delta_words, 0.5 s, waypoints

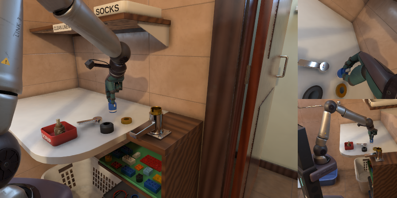R -164 228 741, -2 100 3, -40 -3 92, 14, tips 15 30 124, 23 58 125, 7 59 125, -10 43 56, -22 42 51. Base. Camera 327, 0 29 96, 100 1 0

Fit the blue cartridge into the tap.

R right 82 up 46 near 57 cw 38 close 13t501520494i498490496m499491496r500500500l501499501 B500500500
